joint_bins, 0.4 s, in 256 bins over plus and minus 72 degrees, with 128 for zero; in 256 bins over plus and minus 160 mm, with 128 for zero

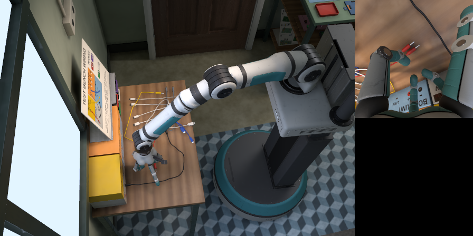R joints -12 77 58 0 44 9, 710 142 839, 0 0 -100, 100 5 0, 36, tips 0 -26 133, 113 -37 129, 15 21 133, -15 21 133, -113 -37 129. Torso joints 849. Base. Camera 629 781 2360, -5 -49 -87, -99 11 0

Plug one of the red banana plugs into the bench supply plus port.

128 132 125 128 128 127 58 128 128 128 128 128 128 128 128 128 128 128 128 128 128 128 128 128 128 128
